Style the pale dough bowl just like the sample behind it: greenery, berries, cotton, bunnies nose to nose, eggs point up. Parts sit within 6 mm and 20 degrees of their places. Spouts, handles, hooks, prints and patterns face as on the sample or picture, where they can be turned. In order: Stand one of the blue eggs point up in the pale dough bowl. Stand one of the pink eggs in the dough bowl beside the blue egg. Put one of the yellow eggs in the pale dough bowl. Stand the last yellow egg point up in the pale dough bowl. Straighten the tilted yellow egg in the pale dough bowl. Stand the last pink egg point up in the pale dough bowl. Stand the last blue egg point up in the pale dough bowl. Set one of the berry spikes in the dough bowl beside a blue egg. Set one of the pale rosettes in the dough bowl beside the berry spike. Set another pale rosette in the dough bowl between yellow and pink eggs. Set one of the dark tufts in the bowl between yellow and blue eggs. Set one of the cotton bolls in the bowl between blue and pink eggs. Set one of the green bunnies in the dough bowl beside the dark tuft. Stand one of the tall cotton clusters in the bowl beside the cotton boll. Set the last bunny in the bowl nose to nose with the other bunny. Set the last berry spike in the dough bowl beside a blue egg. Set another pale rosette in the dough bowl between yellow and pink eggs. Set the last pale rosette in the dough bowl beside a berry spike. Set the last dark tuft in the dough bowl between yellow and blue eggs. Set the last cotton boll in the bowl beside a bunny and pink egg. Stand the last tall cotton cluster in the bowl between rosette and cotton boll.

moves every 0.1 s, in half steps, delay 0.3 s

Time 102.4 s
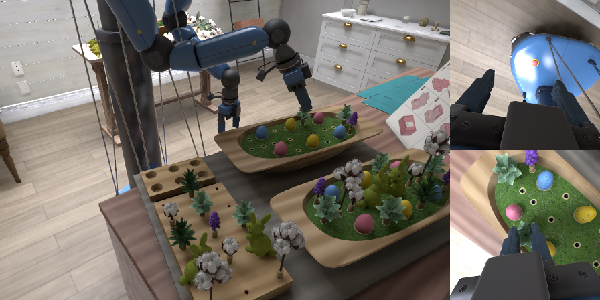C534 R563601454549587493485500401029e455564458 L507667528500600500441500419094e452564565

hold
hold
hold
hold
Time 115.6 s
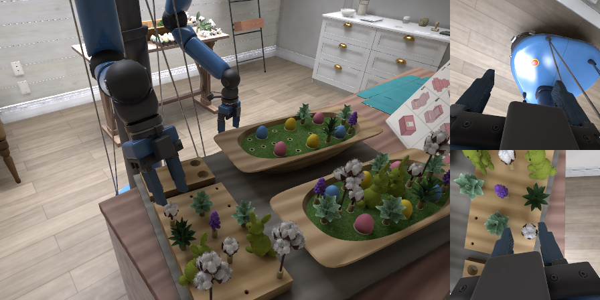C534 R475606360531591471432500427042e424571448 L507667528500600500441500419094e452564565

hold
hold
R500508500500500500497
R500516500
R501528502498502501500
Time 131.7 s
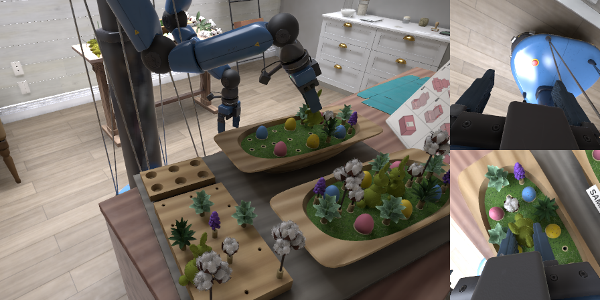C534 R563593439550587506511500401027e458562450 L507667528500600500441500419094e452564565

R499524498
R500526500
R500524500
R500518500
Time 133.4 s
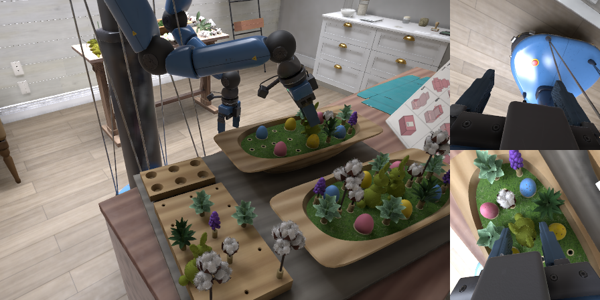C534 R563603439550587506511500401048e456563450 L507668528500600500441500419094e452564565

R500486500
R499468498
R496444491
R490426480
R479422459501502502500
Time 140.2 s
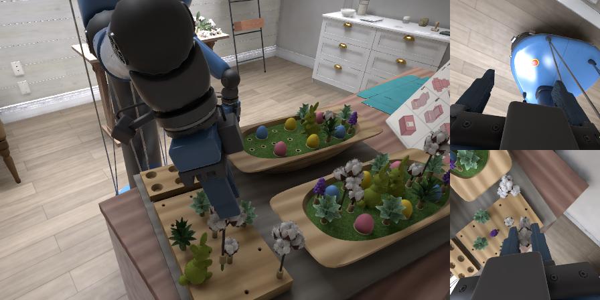C534 R504572326533594499499500400022e451539395 L507667528500600500441500419094e452564565

R560486589502510499500
R560488589500508500500
R558488589500508500500
R558488589502510499500
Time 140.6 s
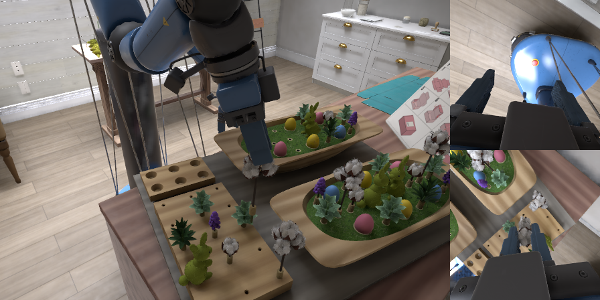C534 R517566345534594497491500400022e456546405 L507667528500600500441500419094e452564565

R558488589502510499500
R558488589500510500500
R557488588500510500500
R557488588500510500500
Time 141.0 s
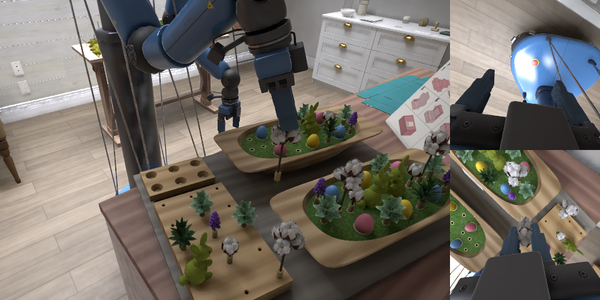C534 R530563364533594494484500401022e462549416 L507668528500600500441500419094e452564565

R560488589500510500500
R560488589502508499500
R557488588502508499500
R557488588500510500500
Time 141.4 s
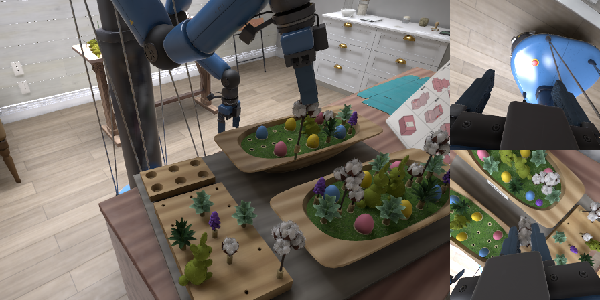C534 R543561384533594491476500403022e468550425 L507667528500600500441500419094e452564565

R558488589500510500500
R558488589502510499500
R557486588502510499500
R557488588500510500500
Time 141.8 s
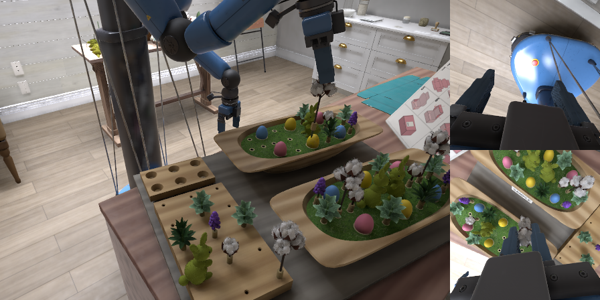C534 R556558404532594489469500405022e476548435 L507668528500600500441500419094e452564565

R558488589500510500500
R558492589500508500500
R556500586500508500500
R550524578499508498500
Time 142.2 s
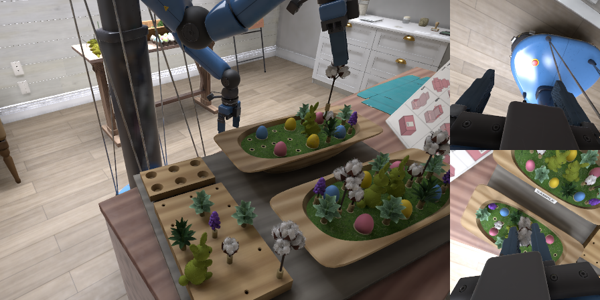C534 R569556423531594487461500408022e484543444 L507668528500600500441500419094e452564565

R542548566501508497500
R530570546502506499500
R517580525
R507566510
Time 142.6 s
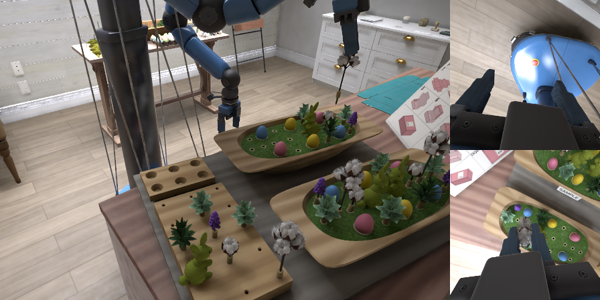C534 R581557442530594485455500411022e491536454 L507668528500600500441500419094e452564565

R501544502
R500520500
hold
hold
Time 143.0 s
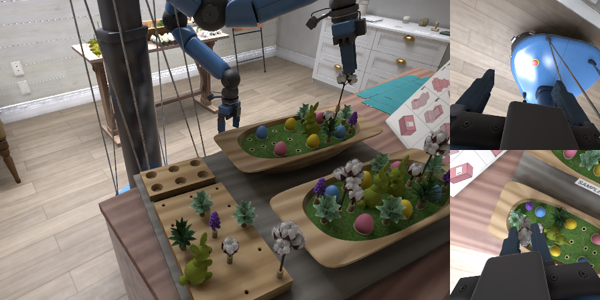C534 R586572449529594484452500412022e491536458 L507668528500600500441500419094e452564565

R501506497
R503514496498500501500
R501520497
R500524500
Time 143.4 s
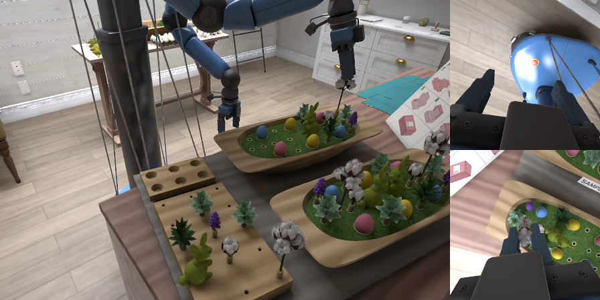C534 R586575449530594484453501412022e491537458 L507668528500600500441500419094e452564565

R500528500
R499526498
R499522498
R499514498500500500521
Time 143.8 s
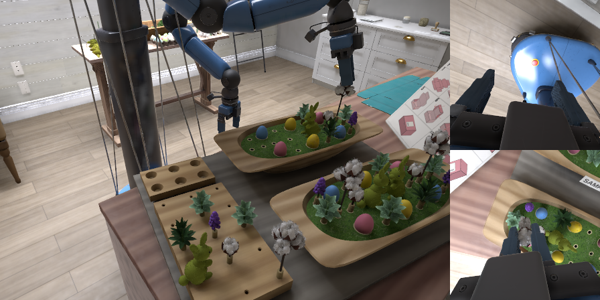C534 R586580449529594484452500412022e490537458 L507668528500600500441500419094e452564565

R500506500
hold
hold
hold
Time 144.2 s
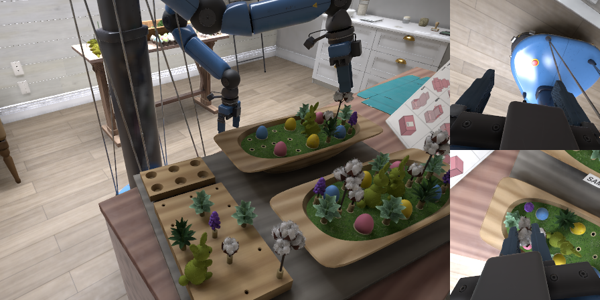C534 R586584448529594484453500412022e490538458 L507668528500600500441500419094e452564565

hold
hold
hold
hold
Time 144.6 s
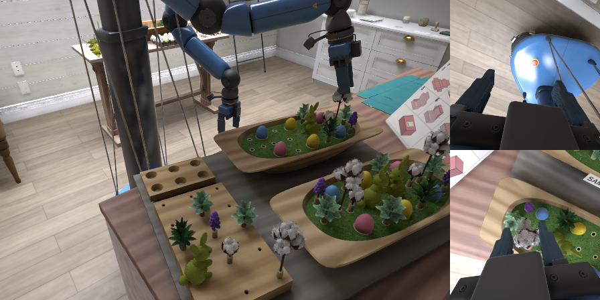C534 R586584449529594484453500412043e490538458 L507668528500600500441500419094e452564565

hold
hold
hold
hold
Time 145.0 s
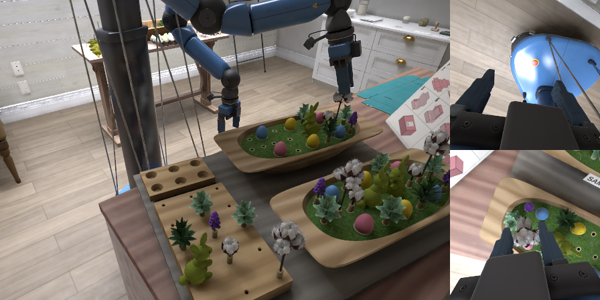C534 R586584449529594484453500412043e490538458 L507668528500600500441500419094e452564565

hold
hold
hold
hold
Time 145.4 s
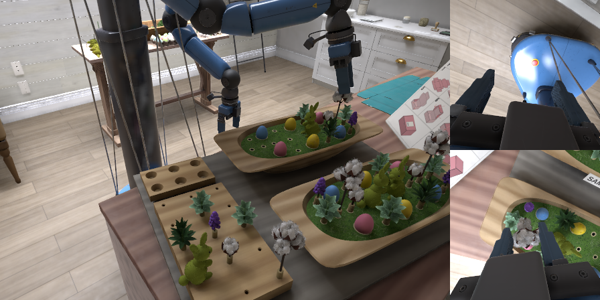C534 R586584449529594484453500412043e490538458 L507668528500600500441500419094e452564565

R500488500
R499474498502500499500
R489464487502498499500
R476464474500494500505
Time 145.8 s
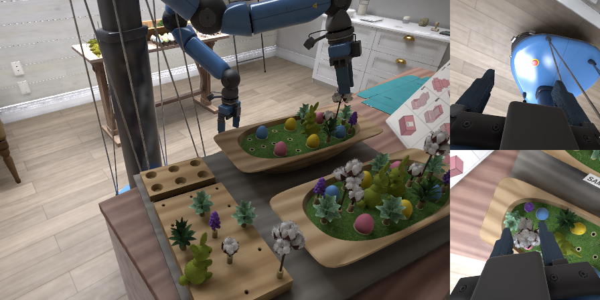C534 R586584449529594484453500412043e490538458 L507668528500600500441500419094e452564565

R460472451500488500500
R445484431501482502500
R438494421501480502500
R437500420501480502500
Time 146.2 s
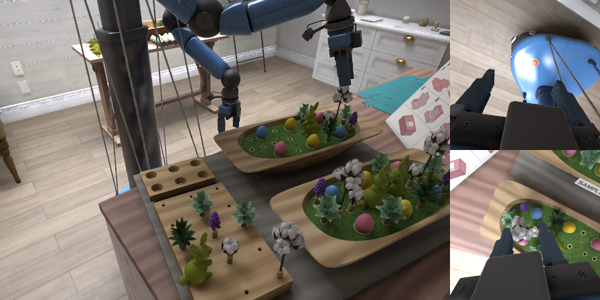C534 R583576445531594485456500410043e488540456 L507668528500600500441500419094e452564565

R436506422499480503500
R436508422499480503500
R436510422501480502500
R436512422501480502500
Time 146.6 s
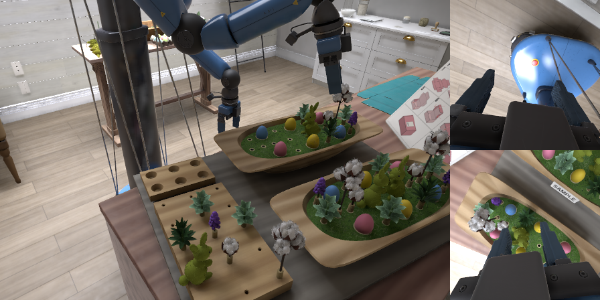C534 R569575427531594491470501405048e479548448 L507667528500600500441500419094e452564565

R436512422499480503500
R436514422499480503500
R438514421499480503500
R436516422499480503500
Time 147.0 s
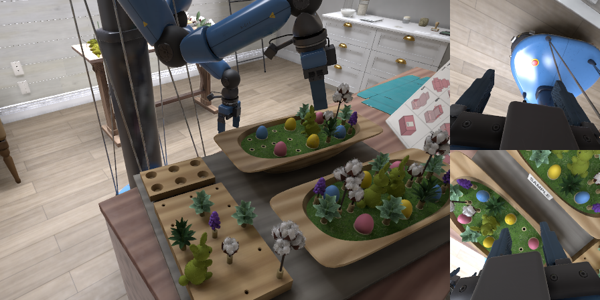C534 R555578410531595496485501401048e470554440 L507668528500600500441500419094e452564565

R436516422501480502500
R436516422501480502500
R436516422499480503500
R436516422499482503500
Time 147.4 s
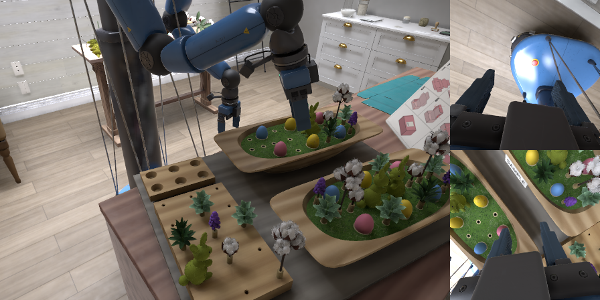C534 R541581393530595501501500400048e462557432 L507668528500600500441500419094e452564565

R436516422499482503500
R436518422499480503500
R437516424498480501500
R436516422498480501500
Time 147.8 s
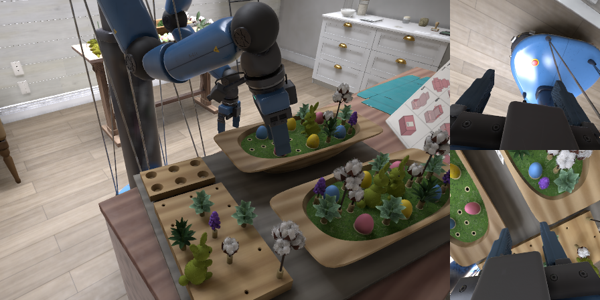C534 R527585375529596505516501401048e456557425 L507667528500600500441500419094e452564565

R436518422499480503500
R436520422499480503500
R436520422498480501500
R437520424498480501500
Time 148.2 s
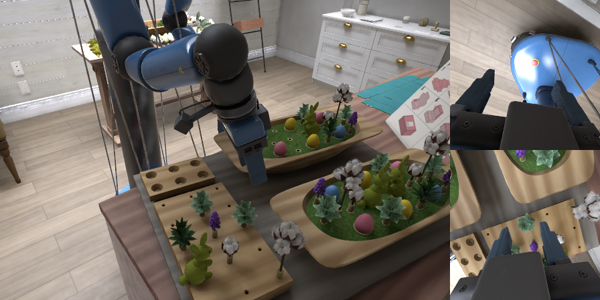C534 R513589358526596509531501405048e452555416 L507667528500600500441500419094e452564565

R442520428498482501500
R448522437496484502500
R462520456499490503500
R479516475498494501500
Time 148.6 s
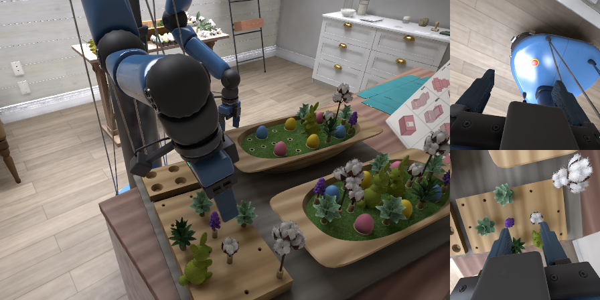C534 R499594341524596513545501411048e448549405 L507667528500600500441500419094e452564565

R492508488
hold
hold
hold
